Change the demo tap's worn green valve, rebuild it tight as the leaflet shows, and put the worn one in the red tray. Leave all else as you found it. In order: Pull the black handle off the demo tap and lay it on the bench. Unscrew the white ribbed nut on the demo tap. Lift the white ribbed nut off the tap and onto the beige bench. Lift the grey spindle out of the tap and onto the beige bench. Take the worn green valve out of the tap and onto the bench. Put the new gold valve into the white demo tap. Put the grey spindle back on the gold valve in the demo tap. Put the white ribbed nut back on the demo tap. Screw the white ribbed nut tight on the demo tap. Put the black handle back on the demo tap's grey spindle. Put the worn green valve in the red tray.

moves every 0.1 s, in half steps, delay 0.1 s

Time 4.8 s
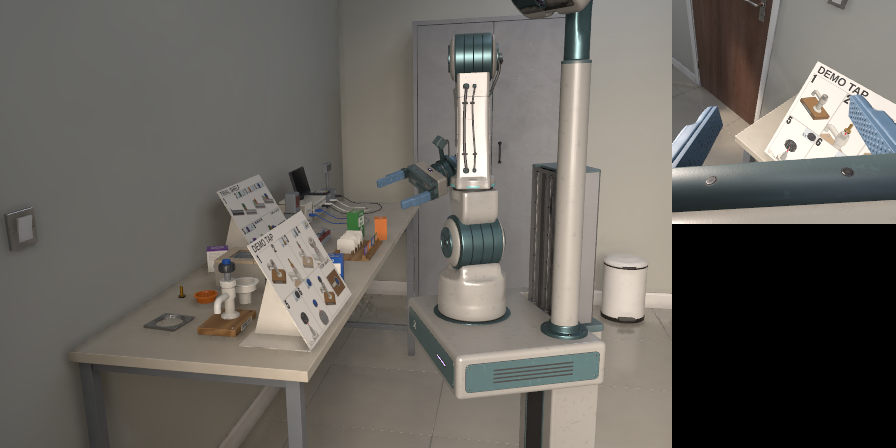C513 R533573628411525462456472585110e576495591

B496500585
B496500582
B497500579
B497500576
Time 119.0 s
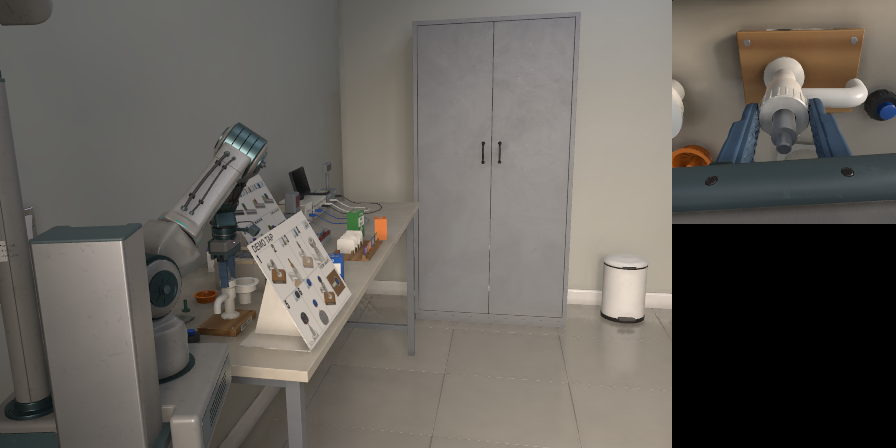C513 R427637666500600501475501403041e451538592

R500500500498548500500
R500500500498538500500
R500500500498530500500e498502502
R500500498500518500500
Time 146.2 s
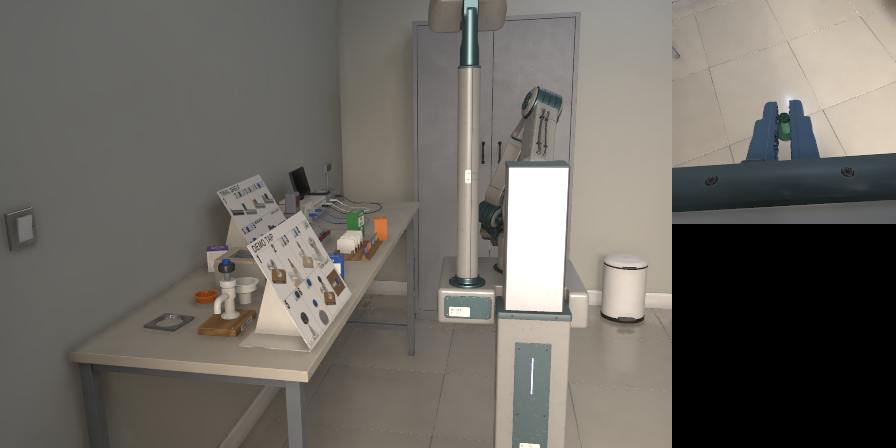C513 R641645772541562567585500448009e652528725

B538501525
B533501522
B529501519
R500498498 B524500514
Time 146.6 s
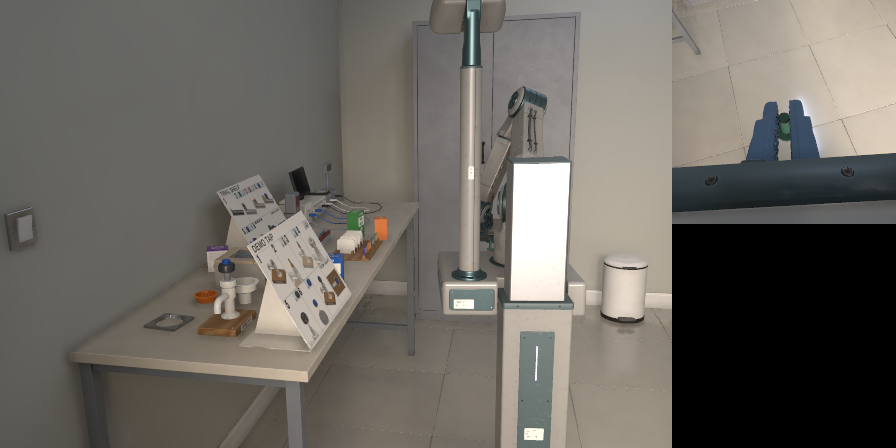C513 R632645790535562571590500456009e647528743

B519500510
B513500508
B509500507
hold
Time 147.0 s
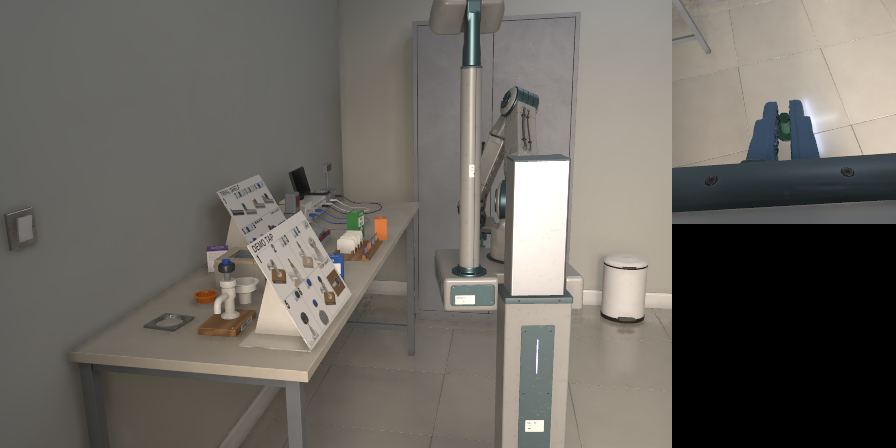C513 R628645798532562572591500459009e644528752

hold
hold
hold
hold
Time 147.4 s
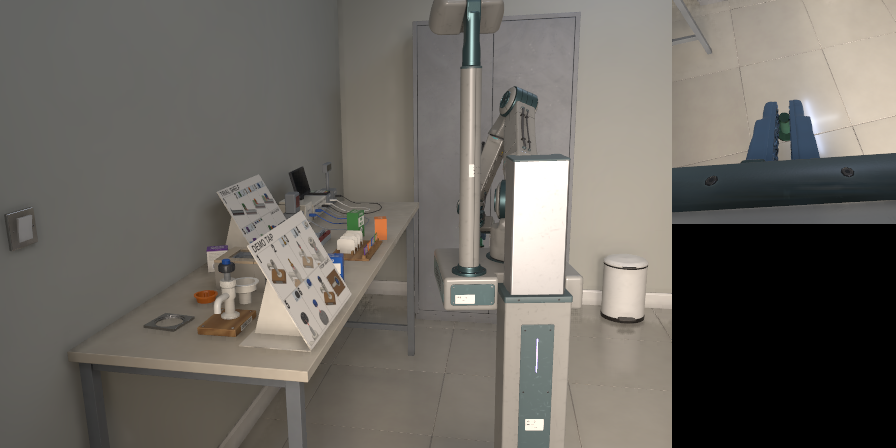C513 R628644799532562572591500460009e644528754

hold
hold
hold
hold
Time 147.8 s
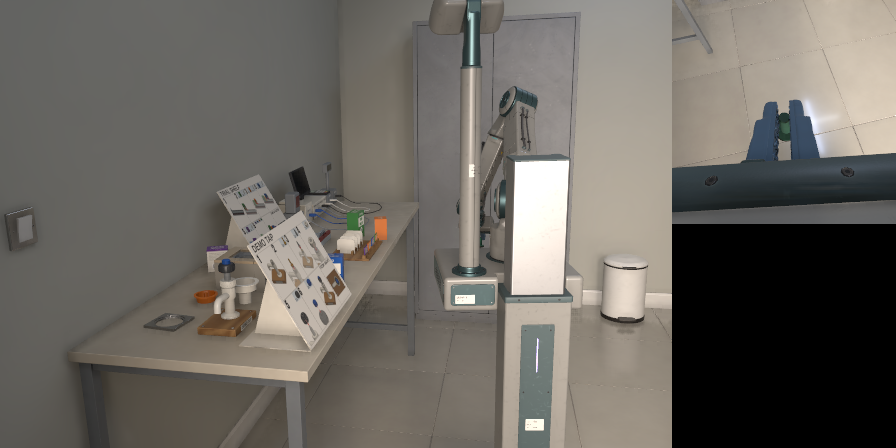C513 R627644799531562572592500460009e644528754

hold
R496480500
R486462499500498500500
R456458494500488500500
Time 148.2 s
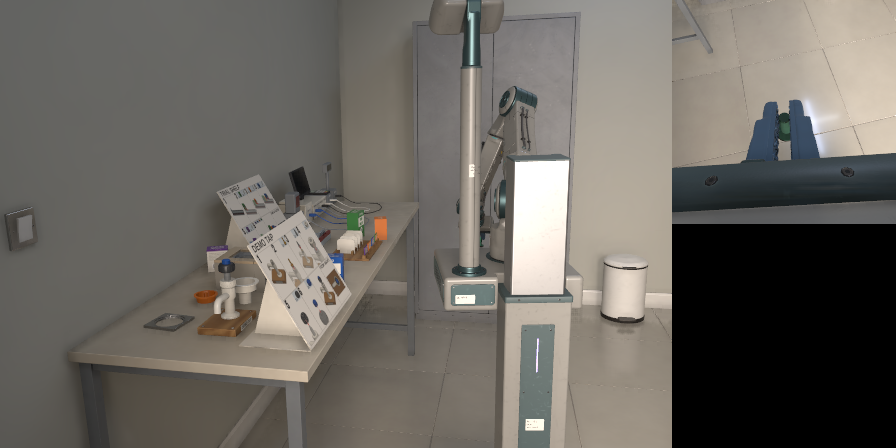C513 R627643799531562572592500460009e644527753

R426466491500476500500
R400480491500468500500
R389492488500464500500
R383498487500462500500
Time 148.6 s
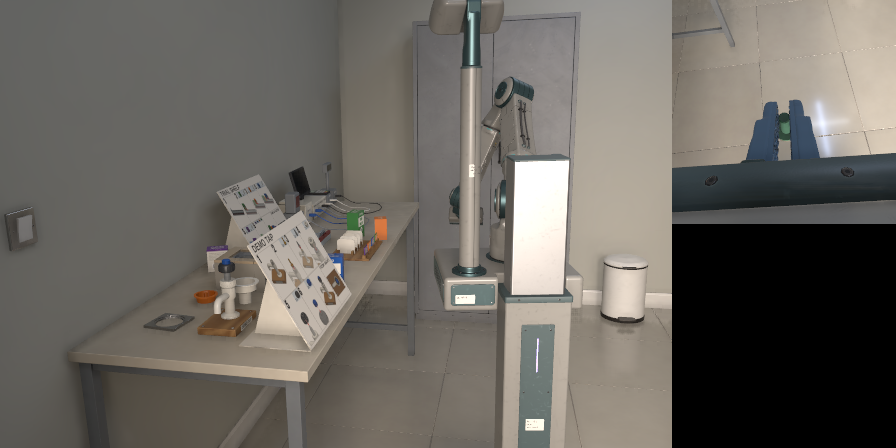C513 R613636798521562576597500474009e638521748

R383500487500462500500
R381500485500464500500
R381500485500462500500
R381498483500462502500
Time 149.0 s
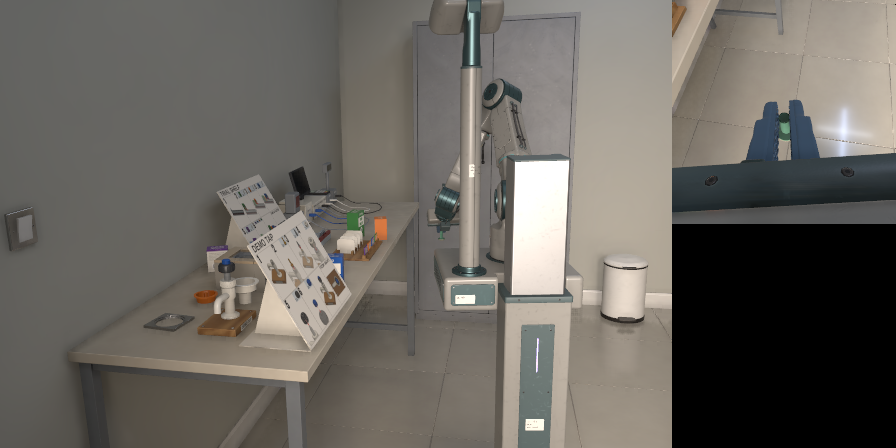C513 R588636795500562579600499500009e629522750

R383498484500462502500
R383500484500462500500
R383500484500462500500
R383498484500464502500
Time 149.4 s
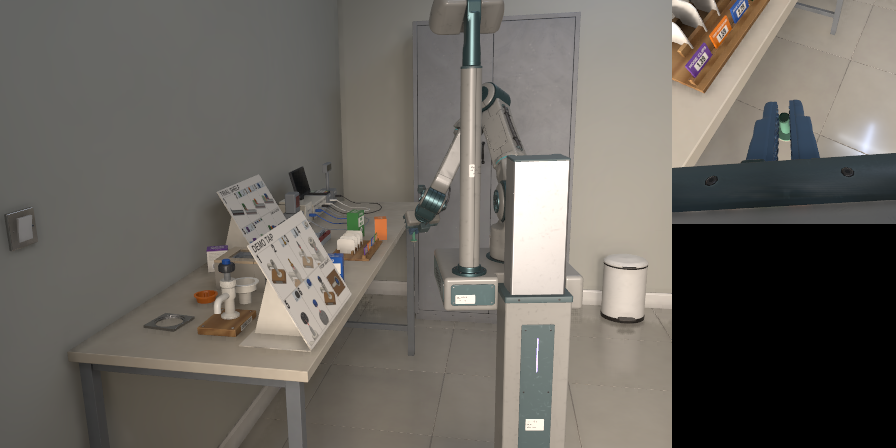C513 R563636792478562576596500528009e621525753

R383498482500464502500
R383498482500462500500
R383498480498462500500
R383498480498462500500
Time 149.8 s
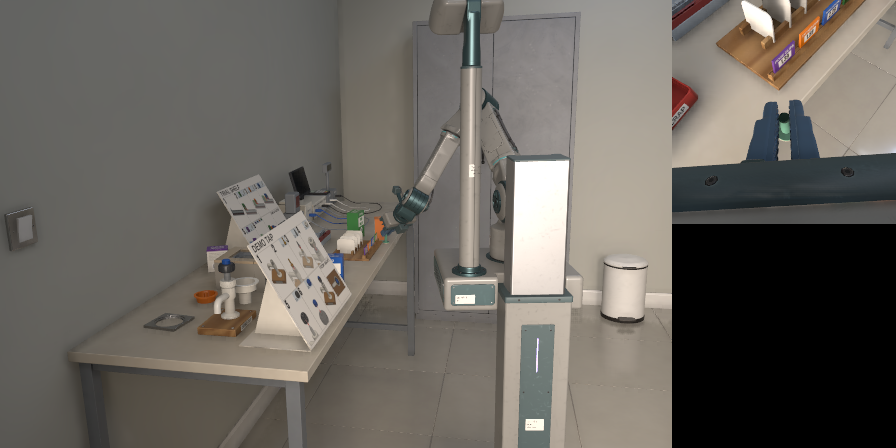C513 R538635789459561568585500552009e613529755

R385498480500462502500
R385500480500462502500
R385498480500462500500
R387500480500462500500
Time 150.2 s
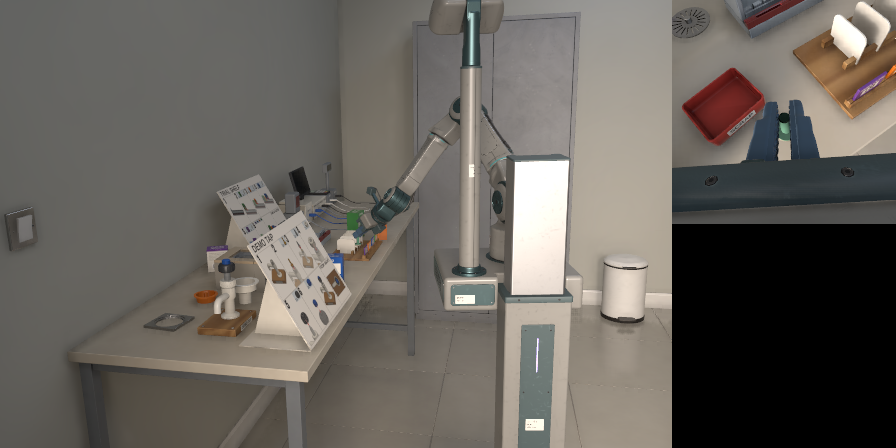C513 R514635785442562554568500573009e605534757

R393506480500462502500e455532506
R413524484500464502500e466548519
R437542484500466500500
R467548491500472500500
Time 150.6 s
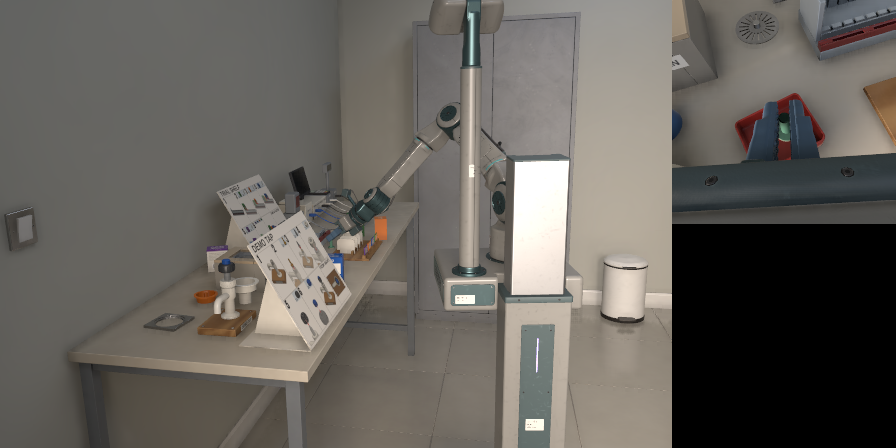C513 R491637781430562536546500589009e595541759

R488542497498480502500
R500524500
R502508500500498500500
R500500500
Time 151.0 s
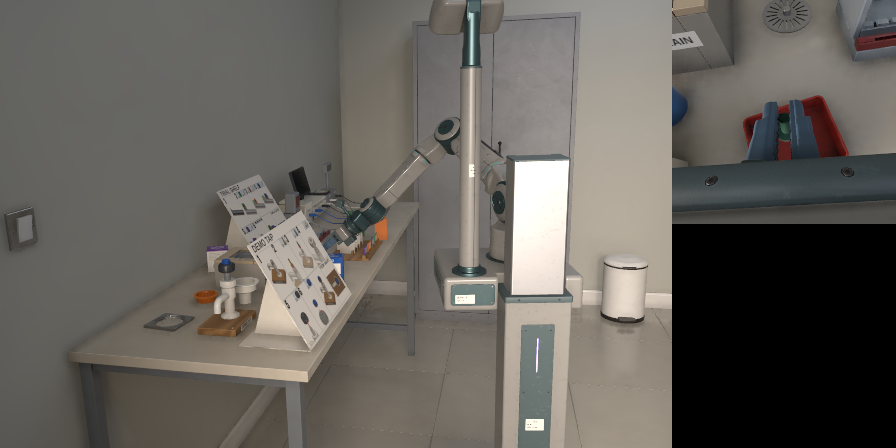C513 R487646780425561525532500595009e596551765

R500500500
hold
hold
R504518504
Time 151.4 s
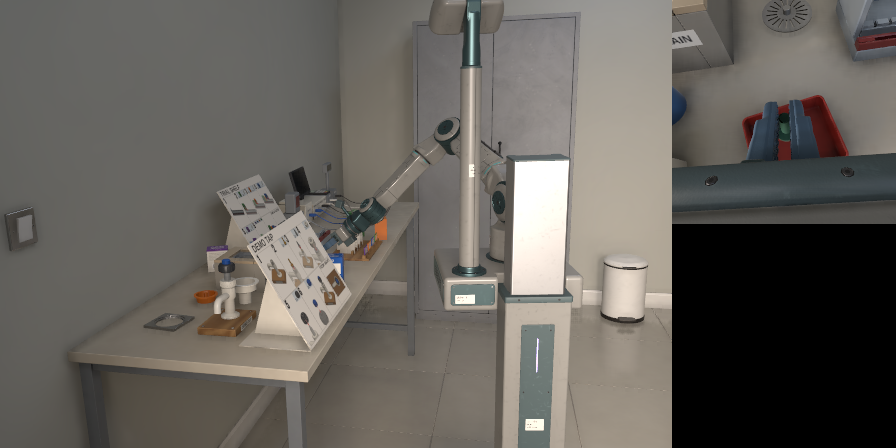C513 R487646780425562525532500595009e595551764

R505536507
R505544507
R504540502
R502532500
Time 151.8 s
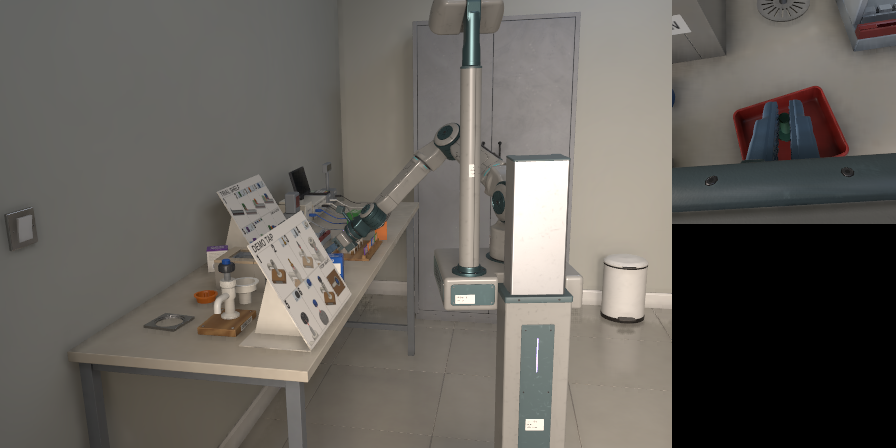C513 R487652781425562525532500595009e596557767

R500522500
R500510500
hold
hold
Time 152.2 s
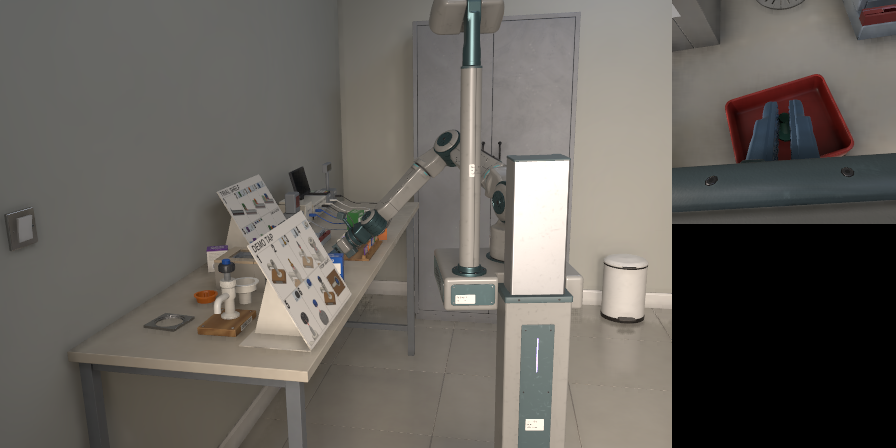C513 R487656781425561526532500595009e596562769

R500504500
R500502500498498500521
hold
hold
hold
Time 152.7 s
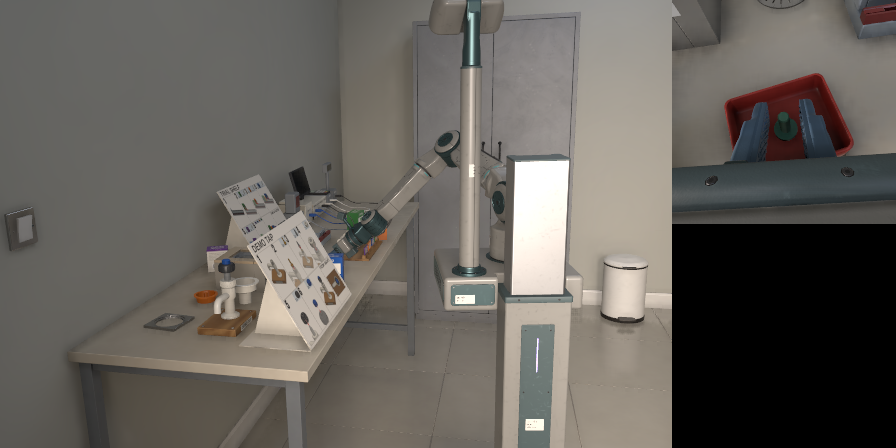C513 R487656781425561524531500595030e596562769

R500494498500500498508
R502480498
R502458498500500500512
R510428499
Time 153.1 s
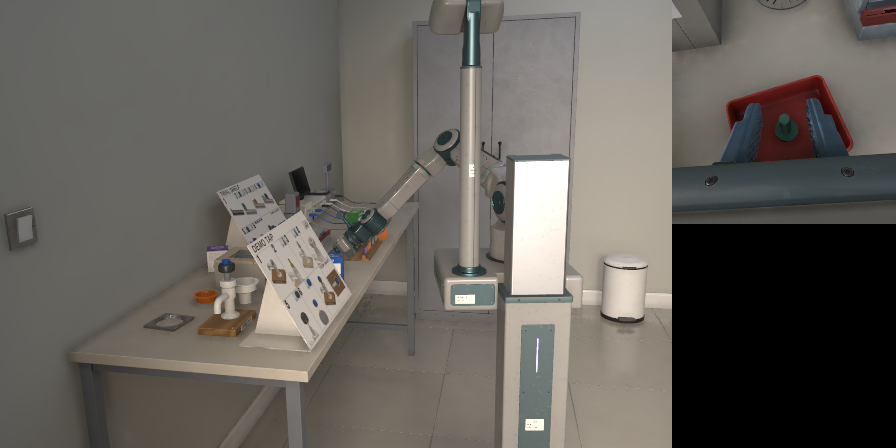C513 R487655781425562524531500595038e596560768

R518406496500500500516
R529398491
R533404489500500500504e534408457
R529426491
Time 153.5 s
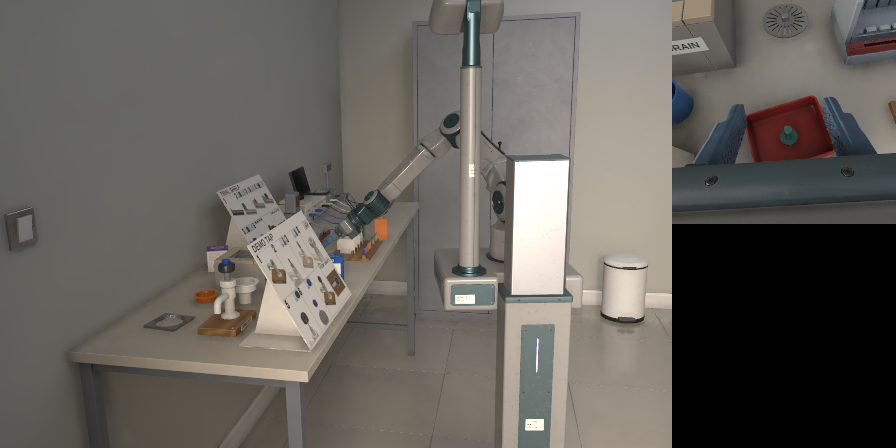C513 R491637780425562525531500595066e601544762

R521450494
R510476497
hold
R500500500
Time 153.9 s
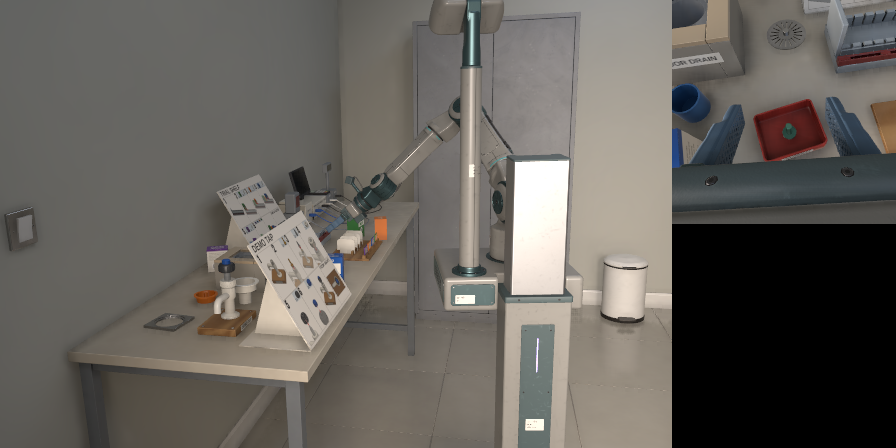C513 R496625778425562525531500595070e606533757

hold
hold
hold
hold
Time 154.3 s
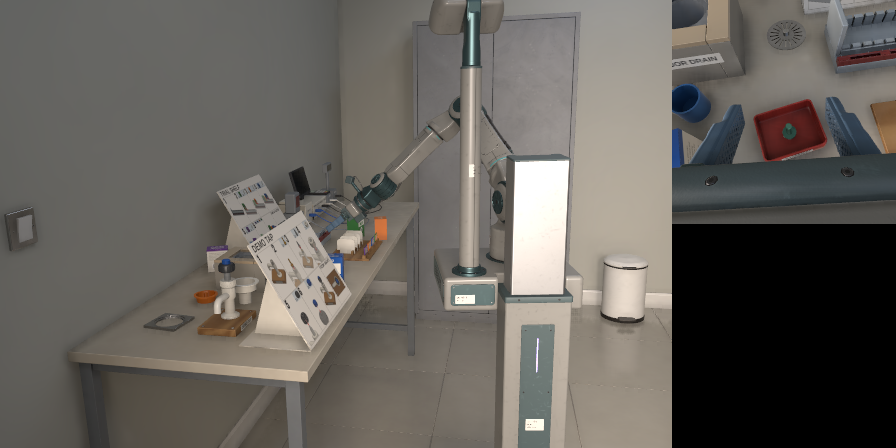C513 R496625778425562524531500595070e606533757

hold
hold
hold
hold
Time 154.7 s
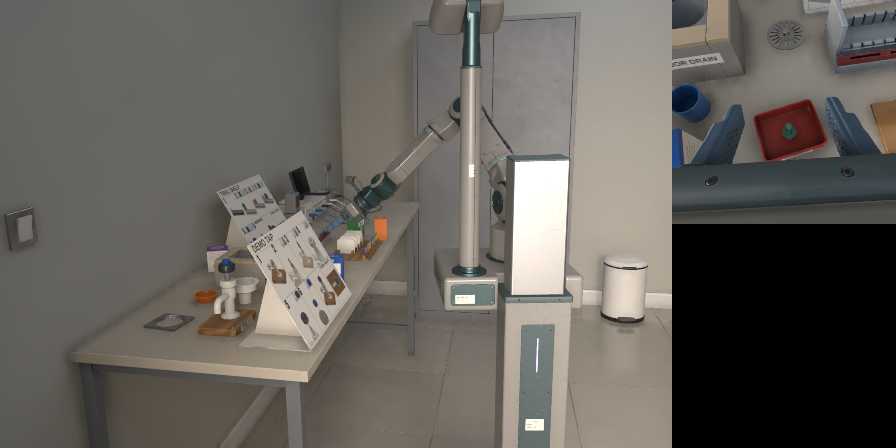C513 R496626778425562525531500595070e606533757

done
